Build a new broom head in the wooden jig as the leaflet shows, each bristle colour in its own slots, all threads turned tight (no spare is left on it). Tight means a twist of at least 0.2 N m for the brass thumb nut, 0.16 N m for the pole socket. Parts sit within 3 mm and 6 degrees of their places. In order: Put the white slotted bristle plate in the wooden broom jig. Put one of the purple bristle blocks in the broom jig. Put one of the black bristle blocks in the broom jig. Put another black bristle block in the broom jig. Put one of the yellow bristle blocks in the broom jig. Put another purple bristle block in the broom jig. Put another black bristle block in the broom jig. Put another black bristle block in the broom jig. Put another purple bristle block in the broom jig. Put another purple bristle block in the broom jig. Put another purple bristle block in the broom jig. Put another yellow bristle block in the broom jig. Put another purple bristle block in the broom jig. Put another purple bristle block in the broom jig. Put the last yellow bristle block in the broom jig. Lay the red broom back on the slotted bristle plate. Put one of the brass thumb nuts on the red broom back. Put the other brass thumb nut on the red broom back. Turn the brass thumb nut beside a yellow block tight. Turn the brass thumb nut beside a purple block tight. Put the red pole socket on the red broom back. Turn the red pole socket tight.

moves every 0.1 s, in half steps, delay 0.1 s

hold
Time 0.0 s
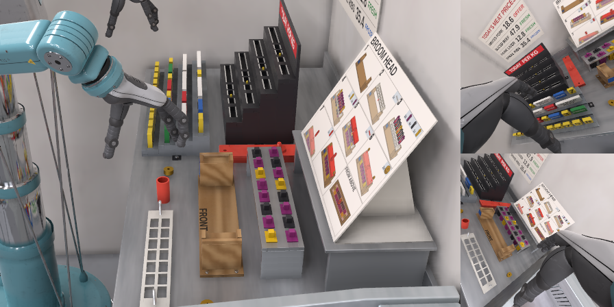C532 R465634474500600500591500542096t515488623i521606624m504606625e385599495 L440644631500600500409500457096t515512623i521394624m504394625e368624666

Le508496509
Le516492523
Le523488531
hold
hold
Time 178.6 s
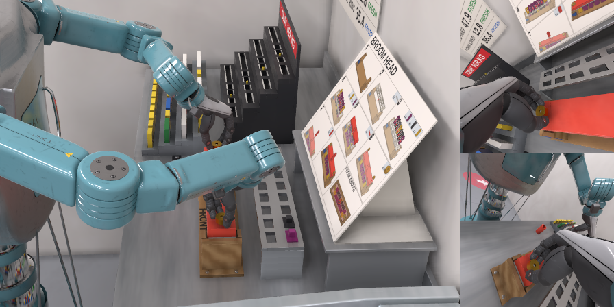C532 R497695507500600500449500586021t515527625i524563625m507563626e454640450 L494694578500600500421500439020t515471624i524436626m506436625e445652630

R500502500499548498500t501510497i499497499m500497498 L500502500500548500500t500492498i499504499m500504499
R502502499498586501500t501511497m500495498 L500500500500586500500t500490497i499506498m500506498e467478573
R499500498500602500500t501510497i499496498 L498500501500602500500t500492498i500505499
R500500500502602499500t501511497i499495498m499494498e457478432 L498500501498602501500t500490497m500505498
R500500500502594499500t502512497i499494498m500493498 L501500502498596501500t500489497i499505499m500506498
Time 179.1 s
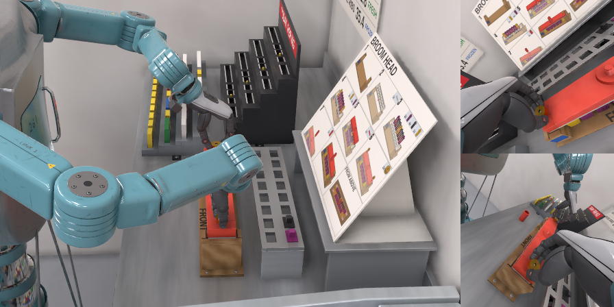C532 R497695507500600499509501600018t515530624i524563625m506564625e444638434 L493694578500600501400500496018t516470624i524437625m506436625e437647646

R499500498500586500500 L501500502497588499500
R499500498501584502500e483498480 L500500500500584500500e482468532
R500500500501584502500 L500500500500584500500
R502500499500584500500 L501500502498584501500
R503500501501586497500 L501500502498584501500
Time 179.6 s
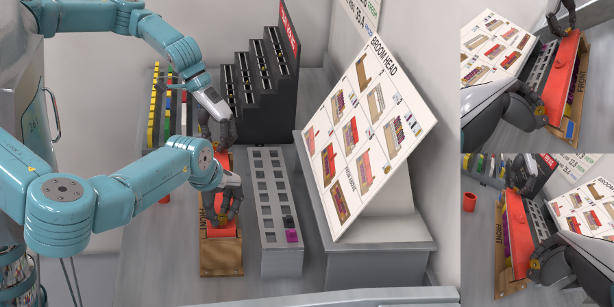C532 R497695507499600499572501570018t515530624i524562625m507564625e441637430 L493694578500600501423499563018t516470624i523437625m507437625e433642653

R503500501501586497500 L501500502499584498500
R502500499502588499500 L503500501499586498500
R502500499500596500500e539520561 L503500501500596500500
R502500499500600500500t501509498i499496499m499495498 L500500500500602500500t499492498i500505499m499505498
R502500499500570500500t500504499i500498499m500498499 L499500498500572500500t500497499i500502499m500502499
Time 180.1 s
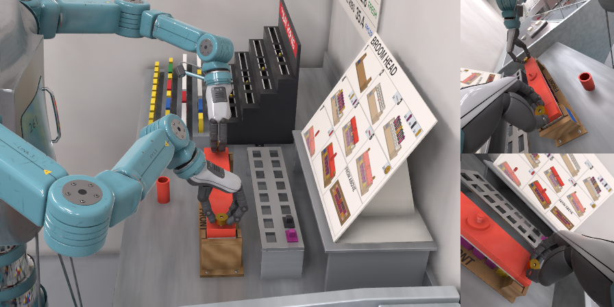C532 R497695507500600500599500487018t515530624i524562625m507563625e449644442 L494694578500600500500500600018t516469624i523437626m507436625e441643642

Rt500499500i500501500m500501500 L499500498500528500500t500501500i500499500m500499500
R499500498500468500500i500502500 L500500500502468499500t500501500e484492528
R499500498500418500500t501499500i500502500m500502500e467476438 L500500500502418499500t500501500i500497500m500498500
R499500498500402500500t500499500i500502500m500502500 L498500501500402500500t500501500m500498500
R500498500500406500500 L500500500499406498500
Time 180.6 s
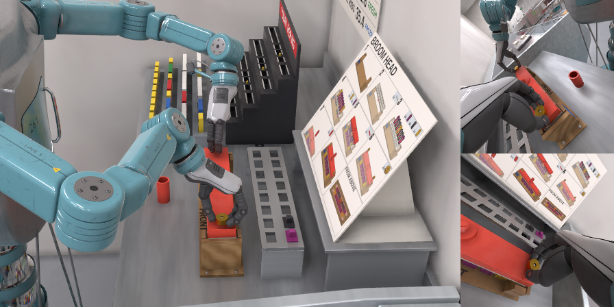C532 R497695507500600500600500502022t515528624i524565625m507565625e445641436 L493695578500600501486499599022t516472624i524435625m506434626e437641648

R498500501500410500500e473474458 L500500500499412498500e471494534
R500500500500412500500 L499498498497414499500
R499500498501416502500i500501500e490472483 L499500498498414501500i500499500
R502500499503418501500 L500500500500416500500
R502498499502418499500 L502500499499418498500
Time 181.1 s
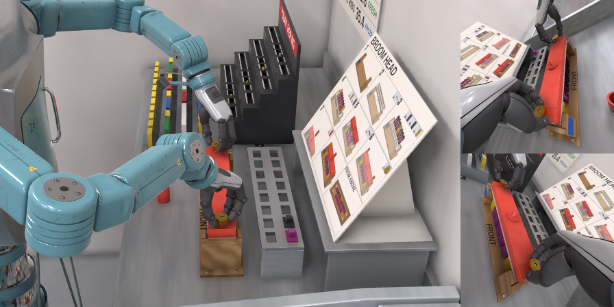C532 R497695507499600499568501573024t515527624i524566625m507567625e441635430 L493695578499600501419499559024t516472624i524433625m506433626e434641652

R500500500500418500500 L503498501499418498500
R501500502500412500500e523532535 L502500499500412500500
R501500502502402499500 L502500499500402500500t499501500
R498500501502394499500 L502500499500396500500
R498498501500390500500t500501500m500499500 L500500500502390499500i500501500m500501500e545522412
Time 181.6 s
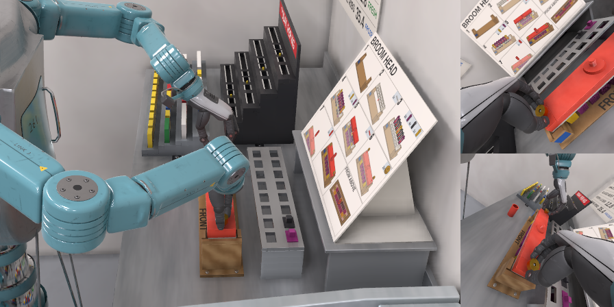C532 R497695507500600500494500600024t515527624i524566625m507567625e448641440 L493695578500600499402500481025t516473624i524433625m506433625e442648640

R498500501500418500500t500505500i500496500m500495500 L500500500502418499500t500496500i500505500m500505500
R501500502500462500500 Lm500505500
R500500500497494499500t499500500m500495500 Lt500501500i500505500m500506500
R500500500497504499500i500496500m500500499 L498500501501504502500t500499500i500501500m500502499
R500500500499532498500t500500499i499496500 L500500500501532502500t500494498i499503499m500503498
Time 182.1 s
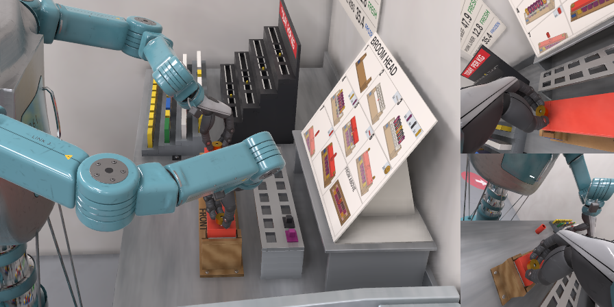C532 R497695507500600501450499586020t515528625i524563625m507563626e454641450 L494694578501600500420500440020t515472624i524436626m507436626e446650631

R502500499499574498500i500498500 L500502500500574500500t501487497i499504499m500504498
R501500497500600500500t500507498i499500499m499496499 L497500499500598500500t501485496i499505498m500505498
R502500499502604499500t501510498i499497499m499493499 L498500501498604501500i499506498e456472578
R502500499502600499500t501514497i498495498m499490498 L500500500498600501500t500488497m499506498
R502500499500592500500i499494498m500491497 L500500500500594500500
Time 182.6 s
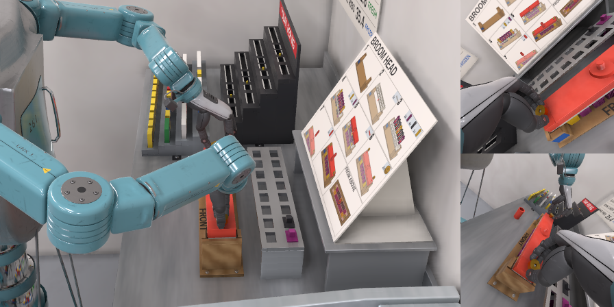C532 R497695507500600499520501598018t516530624i524562625m506564626e443640433 L493695578499600500400499507018t516470624i524437625m507437625e437644648

R502502499500586500500t500512497 L500500500498588501500t499488497
R501502497502586499500 L500500500498586501500e488466523
R499500498502586499500 L501500502498586501500
R501500497502586499500 L501500502498584501500
R502500499500586500500 L501500502498584501500
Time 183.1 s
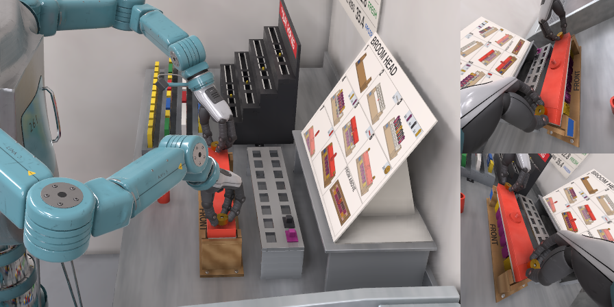C532 R497695507500600500579500561017t516531624i524561625m507564626e441639430 L493695578499600501430499571018t516470624i523437625m506437625e434638653

R502500499500586500500 L501500502499586498500
R502500499500592500500 L502500499499592498500
R501500497500602500500t499511497i499495499 L502500499500600500500t499489497
R501500497500582500500t499505499i499498500m500496499e534516561 L500500500498582501500t500495499i500503499m500503499
R499500498499542498500t500500499i500501500m500501500 L499500498498544501500t501500500i500499500m500499500
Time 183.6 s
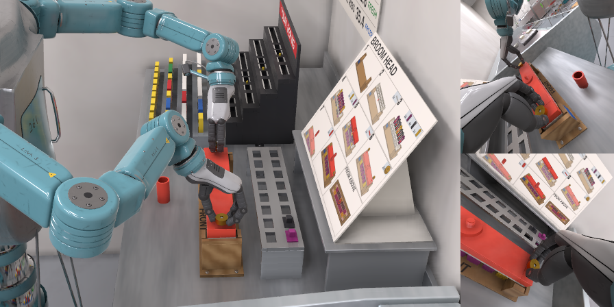C532 R497695507500600501599500483017t516530624i524561625m507563626e448646441 L493695578500600500504500600018t516470624i523437625m506437626e441641644

R499500498499486498500t500499500 L499500498502486499500t500501500
R499502498498430501500t500499500i500502500m500502500 L500500500502430499500t500501500i500498500m500498500e466486553
R499500498498404501500t500499500i500503500m500502500 L500500500500404500500t500501500i500498500m500498500
R499500498500404500500t500499500 L500500500500406500500i500498500
R500500500503412501500 L500500500500414500500
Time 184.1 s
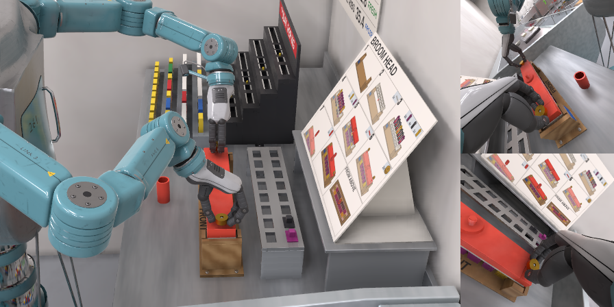C532 R497695507500600499600500505022t516527624i524564625m507565626e445644437 L493695578500600501482499598022t516472624i524434625m506434626e438640648

R498500501503414501500t500501500m500501500e479466466 L500500500500416500500m500499500
R498498501500414500500t500501500 L499498498499416498500t500501500e488504512
R502498499500416500500t499500500i500501500 L499498498499416498500t499501500
R503500501503418501500 L501500502497416499500
R503498501502420499500 L503500501499418498500
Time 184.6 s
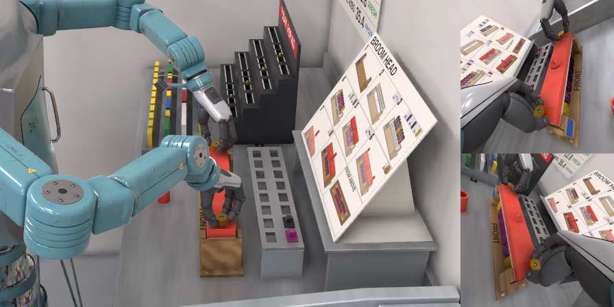C532 R497695507499600499567501574023t516528624i524566625m507567626e441637430 L493695578499600501419499558025t516473624i524433625m506433626e434639653

R500498500500416500500 L502500499500416500500
R500500500500408500500m499500499 L502500499500408500500e537516450
R499500503503402501500 L502500499500402500500
R499500503502394499500 L502500499502396499500m501500500
R498498501500398500500 L500500500502400499500
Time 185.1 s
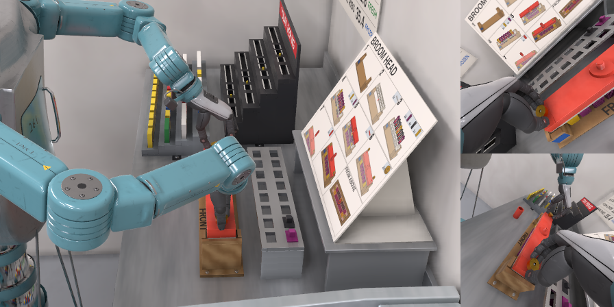C532 R497695507500600500484500599024t516527624i524566625m506567625e450641443 L493695578500600499404500472025t515473624i524433625m506433626e443646638

R498498501500436500500 L500500500500436500500e525510445
hold
hold
hold
R503500501t500503500i500497500m500497500 L500500500501502502500t500496500i500504500m500504500
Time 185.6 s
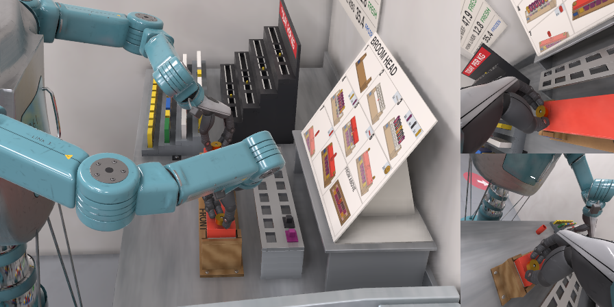C532 R497695507500600501448499586025t515527624i524566625m506567625e454641450 L493695578500600500421500438025t515474625i524433625m507433626e447647631

R502500499500504500500t500505500i500496500m500496500 L500500500501504502500t500494500i500505500m500506500
R502500499500506500500t499500500i500496500m500496500 L500498500500506500500i500505500m500506500
R500502500500514500500i500495500m500496500 L500500500500514500500t500499500i500501500m500502500
R500502500499548498500t500503499i499499500m500499500 L500500500500548500500t501494498i500503499m499503498
R502500499497586499500t501510498i499498499m500498499 L500500500500586500500t501489496i499505498m499505497
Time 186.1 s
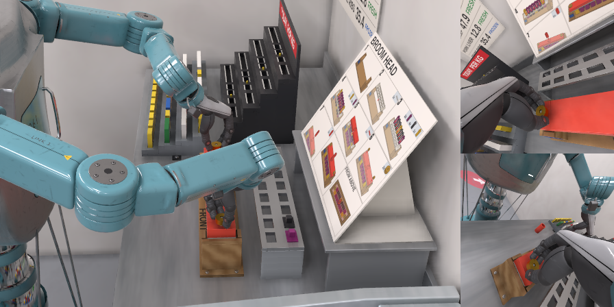C532 R497695507500600500457500590020t515527625i524562625m506563625e452641446 L493694578500600500416500446020t515472625i524436626m507437626e445646635

R501500497500602500500t502515496i499497498m500496498e452488419 L498500501500602500500t501485496i499507498m499506497e455476581
R500500500502604499500i499495498m500494497 L500500500500602500500
R500500500502596499500i499494498 L500498500497594499500t500487497i499508498
R500500500503586501500 L500500500497588499500
R500500500503582501500m500494498 L499500498498584501500e482470529
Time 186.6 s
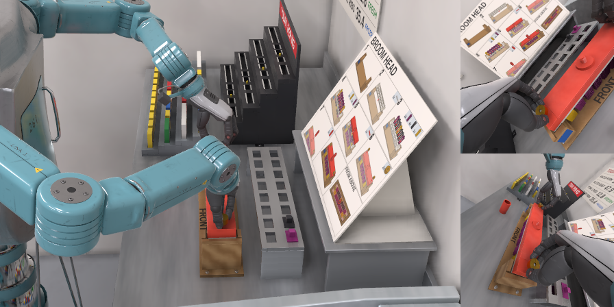C532 R497695507500600499542501591017t515531624i524563625m506564625e442638431 L493695578500600500405500530017t516469624i524436626m506438625e435641651

R500500500501582502500 L499500498500582500500t499488496
R500500500500582500500 L500500500500582500500
R501498502502584499500 L500500500500582500500
R503498501502584499500 L500500500500582500500
R502498499500584500500 L499500498500582500500
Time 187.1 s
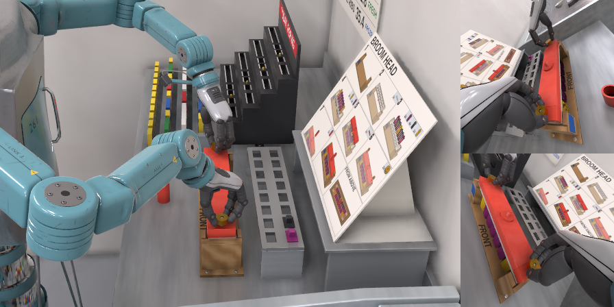C532 R497695507500600500592500539017t515531624i524563625m506564625e443640432 L494695578500600501450499587017t515470624i524436626m506438625e436637651

R502500499500590500500 L499500498500590500500
R502500499500600500500t501511498 L497500499500602500500t500489497i499507498
R502498499499578498500t501505499i499498499m500497499 L497498499498580501500t500495499i499503499m500502499
R500498500499538498500t500501500i500501500m500501500 L497498499498538501500t501500500i500499500m500499500
R499500498500480500500t500500499i500502500m500502500 L497498499502478499500t501501500
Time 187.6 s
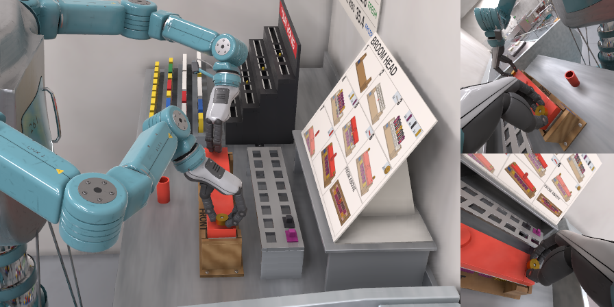C532 R497695507500600500595500470018t515530624i524562625m506563625e450646444 L494695578500600500519500598018t514470624i524437626m506438625e443641641

R500500500498426501500t500499499i500502500m500502500e471476443 L498500501502426499500t500501500i500498500m500498500
R499500498500404500500i500502500 L498500501502404499500t500501500i500497500m500498500
R499500498500406500500m500501500 L500500500500406500500t500501500
R501502497500412500500t500501500 L502500499499412498500m500500499
R500502500501414502500e481470469 L500500500499416498500
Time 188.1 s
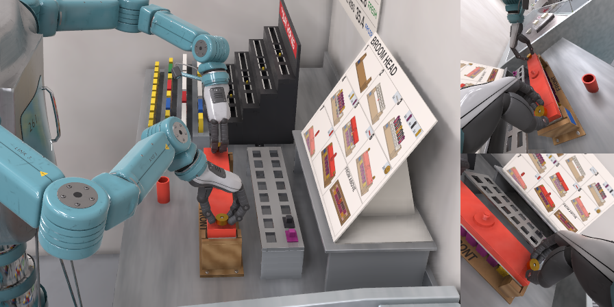C532 R497695507500600500597500523022t515528624i524565625m506566625e443642434 L493695578499600501465499593024t515472624i524433626m506434626e436639650

R500500500501416502500 L498498501499418498500m500499500
R502498499503418501500 L500500500498418501500
R502498499502418499500 L502500499498416501500m501500500
R502500499500418500500 L502500499499418498500
R500500500500416500500 L502498499501414497500
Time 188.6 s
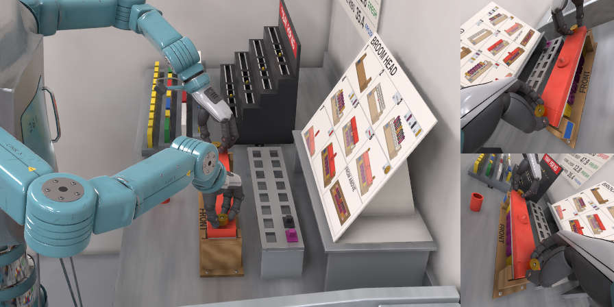C532 R497695507500600500554500584023t515528624i524566625m506566625e441637430 L493695578499600500410499544025t514473624i524433626m506433625e435639652

R498500501500408500500 L502500499500408500500
R498500501502400499500i500499500 L502500499500402500500e544518434
R499500503500394500500 L502500499500394500500i500501500
R501498502500402500500t500499500i500498500m500496500 L500500500502404499500t501496500i500505500m500504500
R501498502500444500500i500497500m500495500 L499500498503444501500t501495500i500506500m500505500
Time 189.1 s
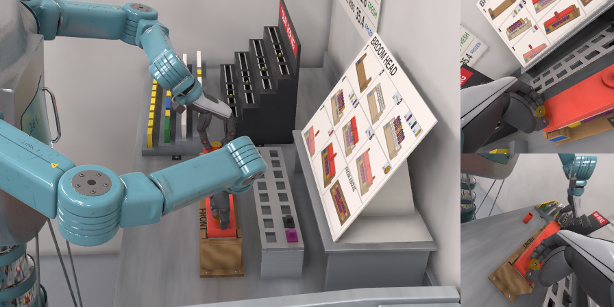C532 R497695507500600500472500596022t515528624i524565625m506566625e450641443 L494695578500600499408500460025t514473624i524433626m507433625e444645637

Ri500496500 L500500500501484502500t501499500i500506500
R499500498497502499500t500499500m499500500 L500500500500502500500i500501500m500505500
R499502498497518499500i500496501m500501500 L500500500500518500500t501494499i499504499m500502499
R501502497500558500500t500503500i499500500m500497499 L500500500500558500500t501488497i499505498m500503498e480482549
R501500497500592500500t500508498i499497498m500494498e457492421 L499500498500592500500t501484495i499507497m499504497
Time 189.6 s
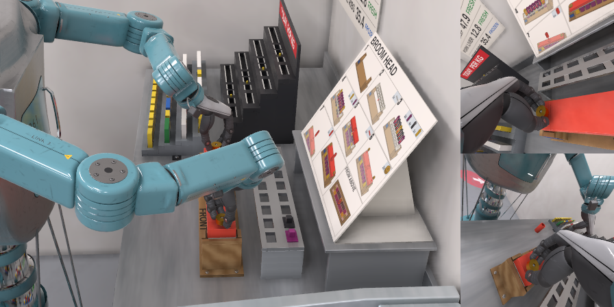C532 R497695507500600500454500589021t515527624i524562626m506564626e453641449 L494695578500600500418500443020t515472625i524437626m507438626e446646632

R501500497500604500500t501513497i498495497m500492497 L497500499500604500500t501485496
R502500499502602499500 L500500500500602500500i499509497m500506498
R502498499502594499500 L500500500498592501500m500506498
R499498498502586499500i499495499 L499500498498586501500e473474537
R499500498500582500500 L499500498498582501500e485464525
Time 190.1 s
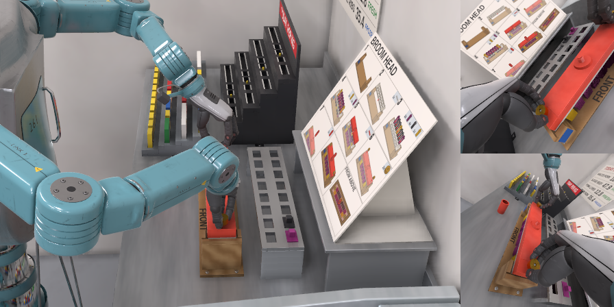C532 R497695507499600499537501593017t515530624i524563625m506562625e443638432 L493695578500600501403500526017t515469624i525436625m506438625e436641650

R500500500502580499500e493506492 L499500498500580500500
R500500500502580499500 L499500498500578500500
R500498500501580497500 L499500498500580500500
R500498500499582498500 L500500500500582500500
R500498500500584500500 L499500498498582501500e519530470
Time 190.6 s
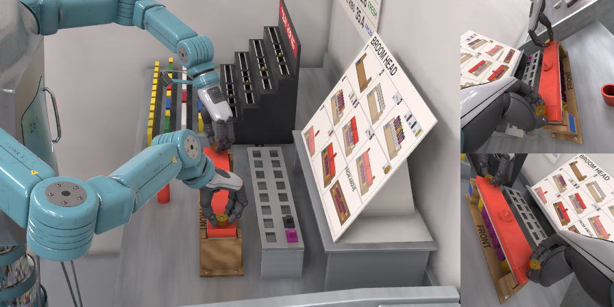C532 R497695507500600500590500544017t515530624i524563625m506562625e442639431 L494695578500600501445499584017t515469624i525437625m506438625e435635652

R502498499500592500500 L497500499498592501500e530542452
R502498499500600500500t500508498m500494498 L497500499500602500500t501489497i498508498m500505498
R500498500500574500500t500504499i500498499m500498499 L497500499499576498500t500495499i499503499m500502499
R499498498499532498500t500501500i500501500m500501500 Lt501500500i500499500m500499500
R499498498499472498500t501499500i500502500m500502500 L497500499502474499500t500501500
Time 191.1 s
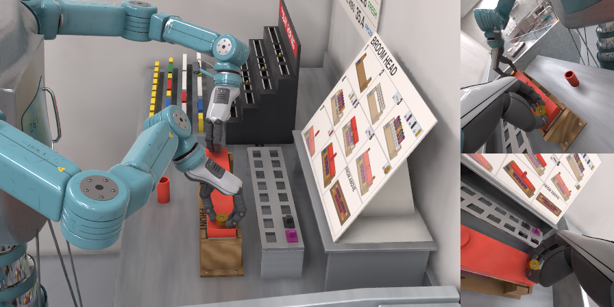C532 R497695507500600500595500468018t515529624i524562625m507562625e450645445 L494695578500600500520500598017t515470624i524437625m506438625e443642640

R498500501500422500500t501499500i500503500m500502500e468476440 L498500501503422501500t501501500i501498500m500498500
R499500498500404500500 L498500501500402500500t501502500i500497500m500498500
R499500498500408500500i500501500 L498500501499406498500m500498500
R500502500501412502500 L500500500500414500500
R500502500501414502500e483468471 L500498500500416500500m500500499
